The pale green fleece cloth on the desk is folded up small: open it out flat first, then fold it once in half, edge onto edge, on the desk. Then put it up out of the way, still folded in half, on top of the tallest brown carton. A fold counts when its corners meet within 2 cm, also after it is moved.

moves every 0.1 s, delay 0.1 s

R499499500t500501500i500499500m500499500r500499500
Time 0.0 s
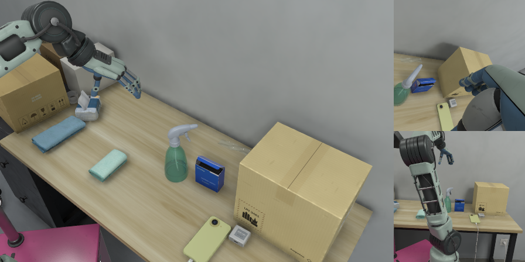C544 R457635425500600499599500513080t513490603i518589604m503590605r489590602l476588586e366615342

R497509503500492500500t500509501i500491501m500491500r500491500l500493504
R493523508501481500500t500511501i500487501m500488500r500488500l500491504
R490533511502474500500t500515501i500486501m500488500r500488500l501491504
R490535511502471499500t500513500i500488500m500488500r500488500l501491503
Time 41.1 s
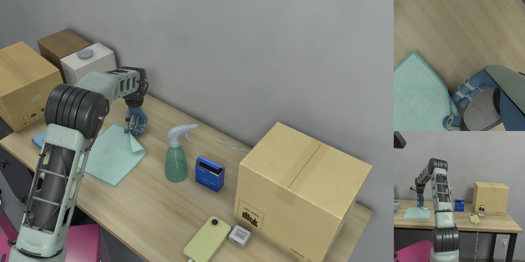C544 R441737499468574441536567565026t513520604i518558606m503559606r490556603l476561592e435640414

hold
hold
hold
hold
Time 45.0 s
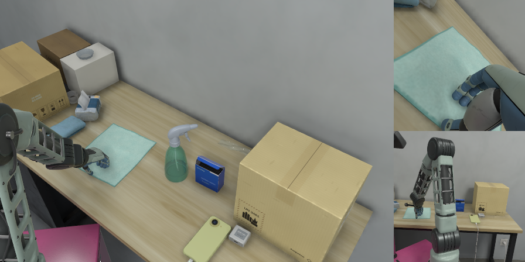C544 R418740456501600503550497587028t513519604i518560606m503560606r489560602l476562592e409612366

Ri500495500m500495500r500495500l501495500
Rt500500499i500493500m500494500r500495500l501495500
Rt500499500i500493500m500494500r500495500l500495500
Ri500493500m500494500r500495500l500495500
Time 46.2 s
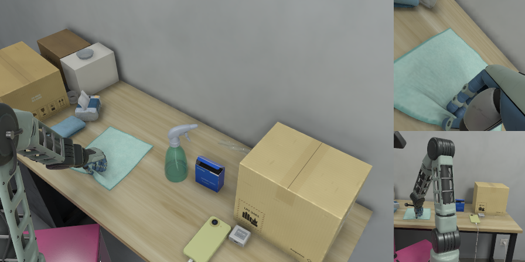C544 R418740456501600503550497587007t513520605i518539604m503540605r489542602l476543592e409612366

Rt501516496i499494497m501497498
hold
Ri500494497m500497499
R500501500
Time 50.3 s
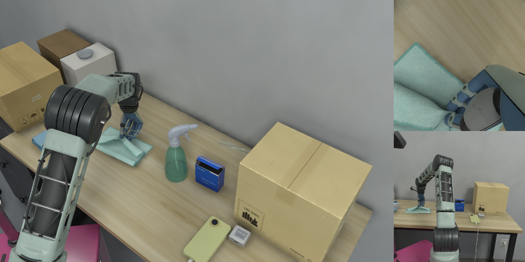C544 R439737491465575443539567564000t513526604i518539604m504538604r489538602l476540592e440636407

hold
hold
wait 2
Ri499494498
Rt500507498i499501500m500504501r500506501l499505501
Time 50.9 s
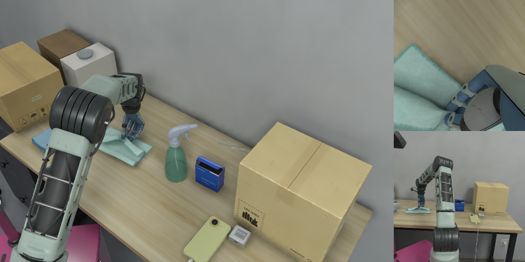C544 R439738491465574443539567564000t513526604i518539604m504538604r489538602l476540592e440637407

Rt500498500i500513502m500515502r499512501l498515501
Rt500492501i500521502m500518501r500523501l500520500
Rt500490501i500521500r500515500
Rt500493501i499513499m500511500r501508499l501508499
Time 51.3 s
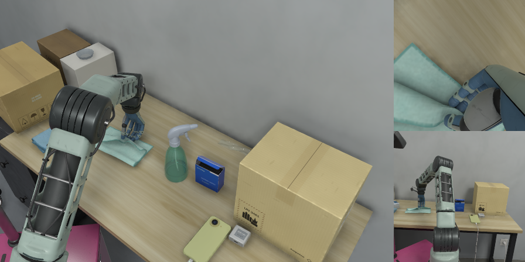C544 R439738491465574443539567564017t513523604i518553606m504553605r488554604l475556593e440637407

Rt500497500i499505499m500506500r501504499l501505499
Rm500505500
Rm500504500l501502500
Rm500504500
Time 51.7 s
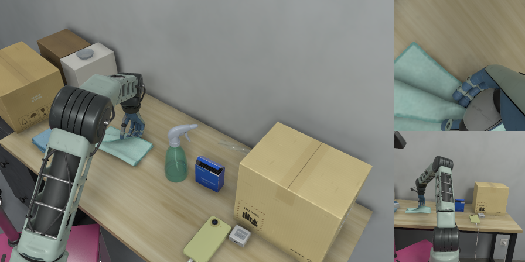C544 R439737491465574443539567564029t513518605i517560605m504559605r490560602l477563592e440637407

Rm500504501
Rm499505501
R500497501
R503488507
R505477511502500499500
R499466507510500494500m500499500
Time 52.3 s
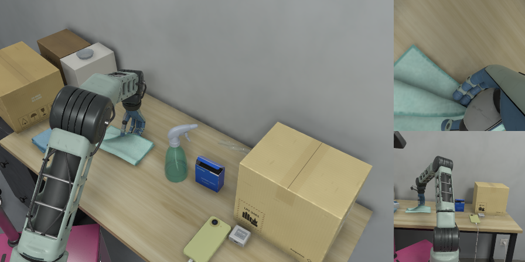C544 R440734493465575443539567564031t513518605i517561605m503563605r490561602l477563592e440637407

R491460501517502488500m501498500
R488470498514512487500m501497500
R488486499507524489500
R487495500503529491500m500499500
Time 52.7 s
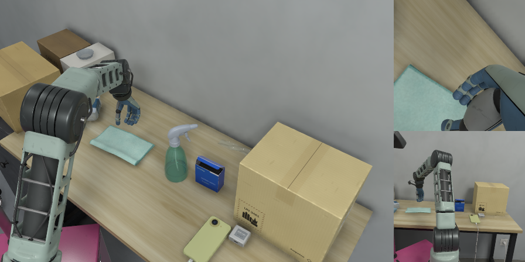C544 R437722495472588462556547568030t513518605i517561605m504561605r490561602l477563592e431628398

R485496500502530491500
R484497500502529491500
R482497501502529491500
R481497501502530491500
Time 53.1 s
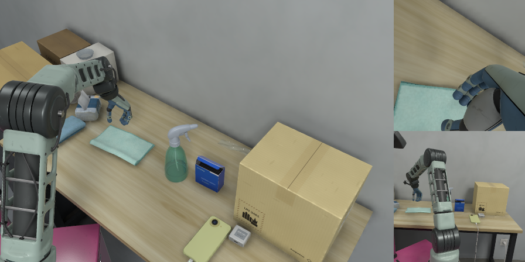C544 R431721496471593478585536538030t513518605i517561605m503561605r490561602l477563592e419625398

R481497501502529491500
R481497501502529491500
R482497501502529491500
R481497501502529491500
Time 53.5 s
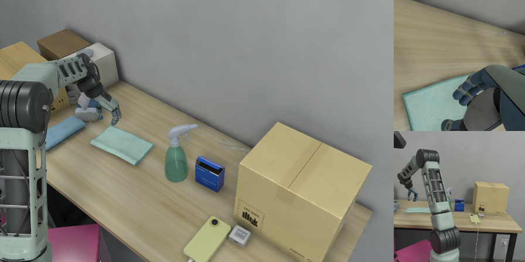C544 R423720497477597492597523497030t513518605i517561605m503561605r490561602l477563592e409627402

R481497501503529491500
R481498501502529491500
R482497501502527492500
R489498501501516495500
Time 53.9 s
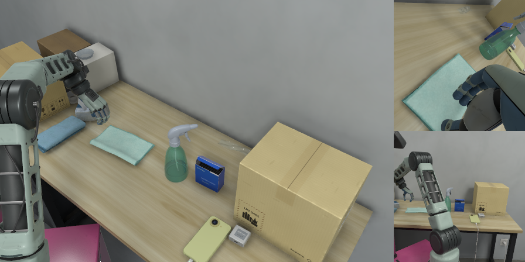C544 R416719498490599503589510456030t513518605i517561605m503561605r490561602l477563592e401631408

R496499500
R499500499500501500500
hold
hold
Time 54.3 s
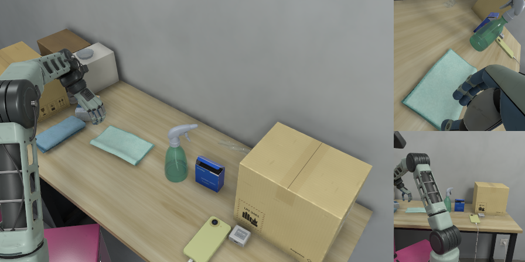C544 R414719498493600504585508448030t513518605i517561605m503561605r490561602l477563592e398633410

R507514497499499497500
R514529496497499495500
R515535496496499494500
R514534496496499493500
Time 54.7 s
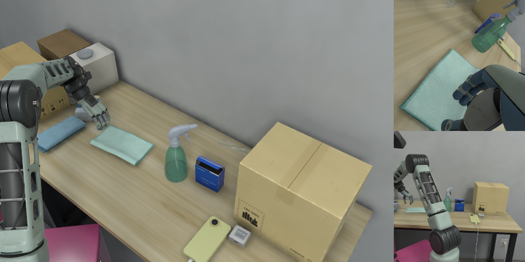C544 R418728497498600501586503449030t513518605i517561605m503561605r490561602l477563592e398634413

R510525496
R505518497499500498500
R502513498
R500511499
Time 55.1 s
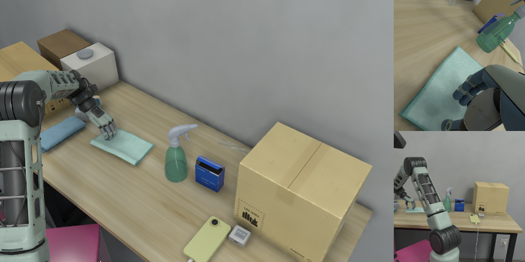C544 R422738496503600498586496449030t513518605i517561605m503561605r490561602l477563592e397639418

R500506500
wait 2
Ri501500500
Rt501504500i501496500m500496500r500495500l500496500
Rt501505500m500495500r500494500l500495500
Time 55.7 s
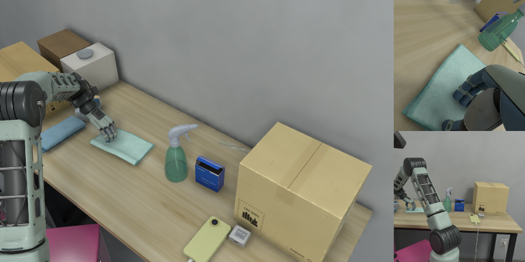C544 R422740496503600498586496449030t512518604i517561605m503561605r490561602l477563592e397640419

Ri500495500m500495500r500494500
Rt501505500i500495500m500495500r500494500l500495500
Rt501505500i500495500m500495500r500494500l500495500
Ri500495500m500495500r500494500l500495500
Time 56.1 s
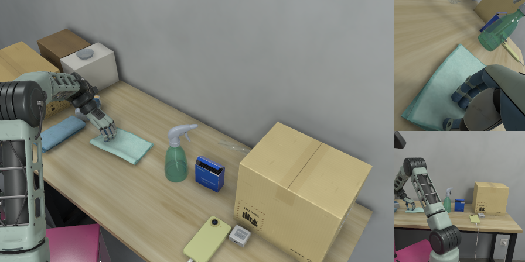C544 R422740496503600498586496449023t512521605i518556605m503556605r490554603l477558592e397640419

Rt500505500i500495500m500495500r500494500l500495500
Rt500506500i500495500m500495500r500494500l500495500
Rt500506500i500495500m500495500r500494499l500495500
Rt501507500i500494500m500495500r500494499l500494500
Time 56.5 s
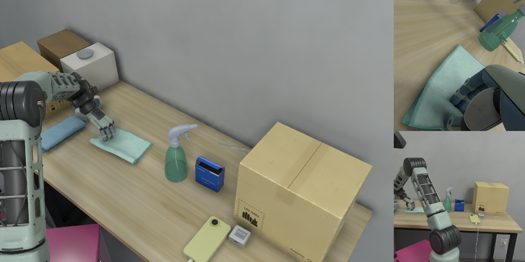C544 R422740496503600498586496449014t512523605i518550605m504550605r489547603l477551592e397640419

Rt501508499i500494500m500495500r500494500l500494500
Rt501503499i500493500m500495500r500495500l500494500
Ri500492499m500494500l501494500
Ri500492497m500493499
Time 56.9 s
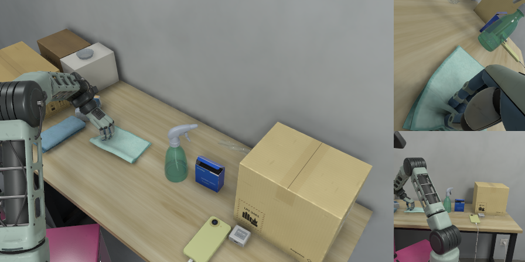C544 R422740496503600498586496449008t512525605i518546607m504546606r489540603l476544592e397640419

R499503499m500493499
Rt501509498m500498498
Rt501514497i499494498m500498498
Rt502517495i498492497m500497497
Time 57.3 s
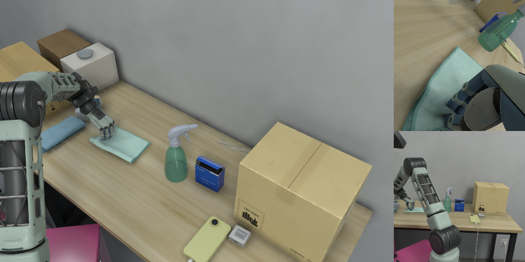C544 R423740496503600498586496449005t512524605i519542605m503542606r489539602l477540592e397640419

Ri498492497
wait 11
R499501498
R500492498
R501483497
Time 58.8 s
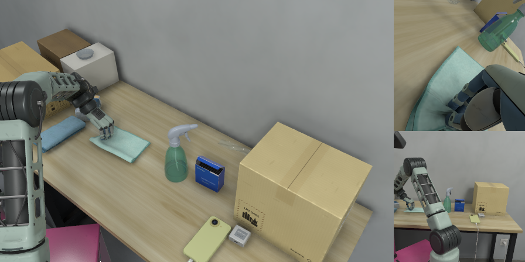C544 R422740496503600498586496449003t512527605i517543606m503543605r489539602l477540592e397640419

R502476497
R502476498
R502484499
hold
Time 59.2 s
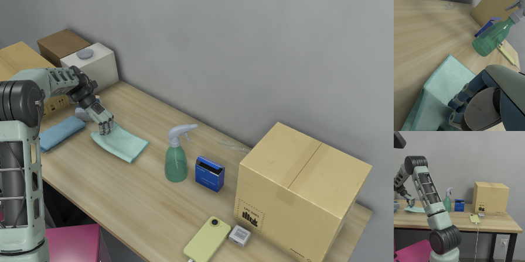C544 R423732496503600498586496449002t512528604i517543606m503543605r489539602l477540592e398636415

hold
R499499499
hold
R500495498
R508479494501501500500
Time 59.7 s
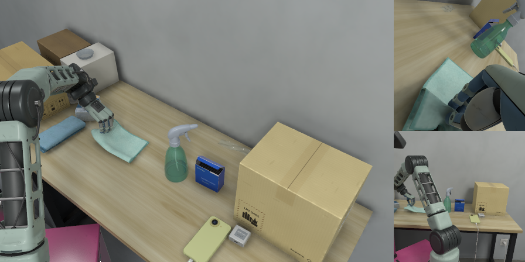C544 R424731496503600498586496449002t512528604i517543606m503543605r489539602l477540592e398636415

R516462489502502500500
R520453487503502500500
R520452487503502500500
R520452486503503500500
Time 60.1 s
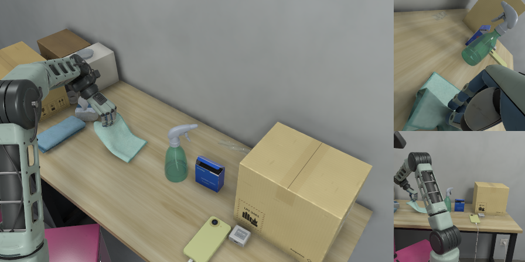C544 R429717492503600500585498448002t512528604i517543606m503543605r489539602l477540592e401630407

R519452485502503499500
R518453485502503499500
R516453484502502500500
R515452483501503499500
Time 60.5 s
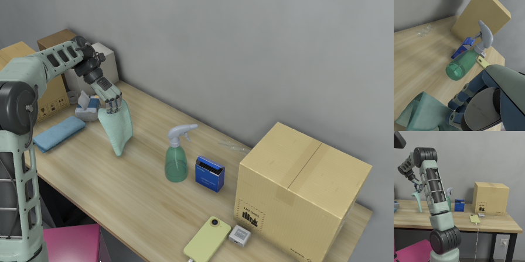C544 R438697486504600504583499444002t512528604i517543606m503543605r489539602l477540592e404623396

R513453482501504498500
R512452481501504498500
R511453480500504498500
R511453479500504498500
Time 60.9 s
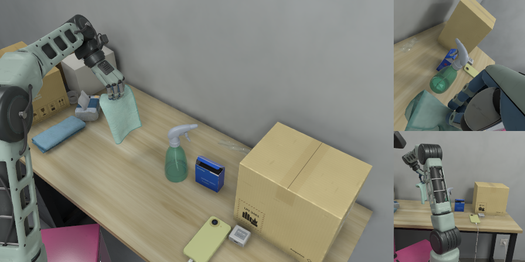C544 R444676479506600505580499440002t512528604i517543606m503543605r489539602l477540592e405619387

R510453479500504498500
R510453479500504498500
R511453479500504498500
R514456475500505497500m501496498
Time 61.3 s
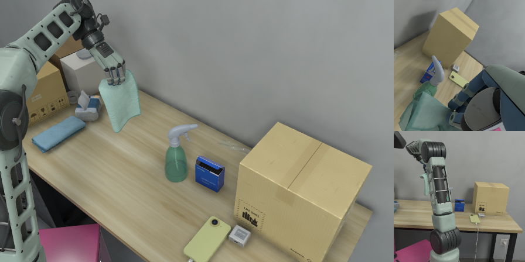C544 R449656470509599505576497435002t512528604i517543606m503543606r489539602l477540592e406616380

R518460472500504497500
R523467469
R527473465
R530483463499499500500
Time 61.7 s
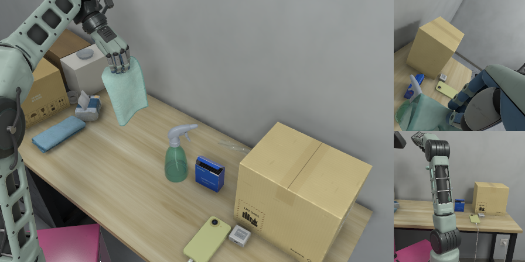C544 R457639459512599505573495432002t512528604i517543606m503543606r489539602l477540592e408613372

R532490462498498500500
R534494461498498500500
R534496461498498500500
R534497462498498500500
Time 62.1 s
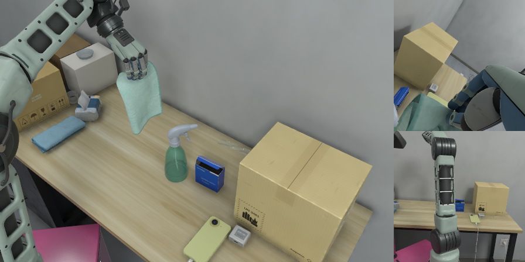C544 R471634442511599503574493433002t512528604i517543606m503543606r489539602l477540592e409611360

R534497461499498500500
R533497462499498500500
R534496461498498500500
R534497462498498500500
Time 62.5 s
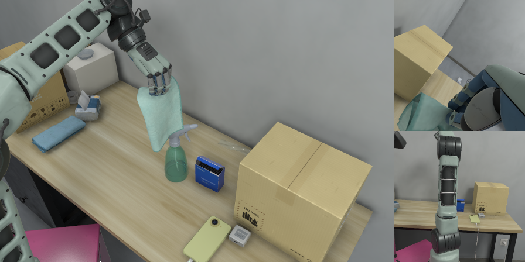C544 R487633425511599501576493436002t512528604i517543606m503543606r489539602l477540592e410610350

R532497464499498499500
R518498478
R505498492
hold
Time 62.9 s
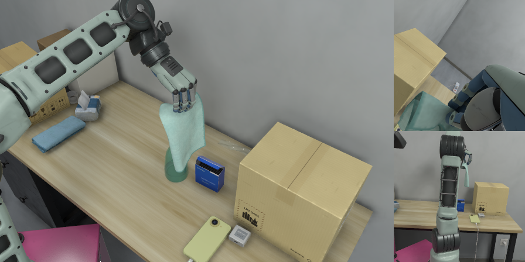C544 R499632411511599500578491438002t512528604i517543606m503543606r489539602l477540592e409609344

R499499501
hold
hold
hold
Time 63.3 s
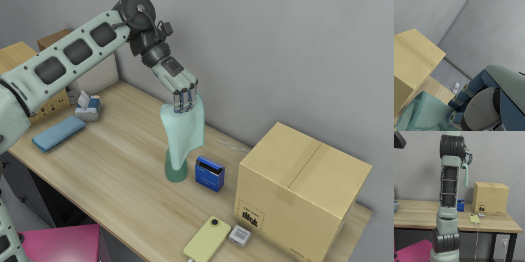C544 R499632411511599499578491438002t512528604i517543606m503543606r489539602l477540592e409609344

R498499501
hold
hold
hold
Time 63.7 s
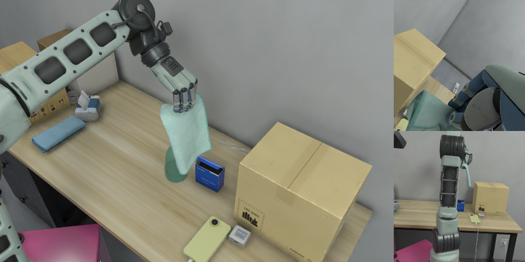C544 R499632411511599499578491438002t512528604i517543606m503543606r489539602l477540592e409609344

hold
hold
hold
hold
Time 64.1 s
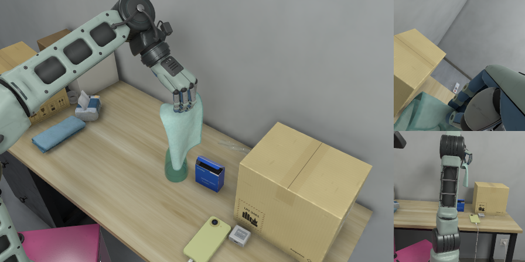C544 R499632411511599500578491438002t512528604i517543606m503543606r489539602l477540592e409609344

hold
hold
hold
hold
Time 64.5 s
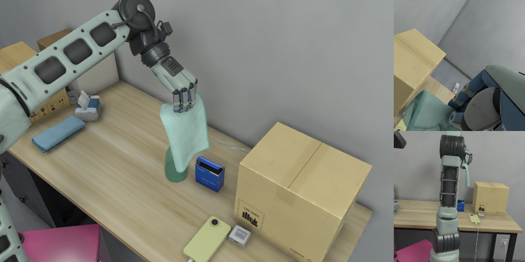C544 R499632411511599500578491438002t512528604i517543606m503543606r489539602l477540592e409609344

hold
hold
hold
hold
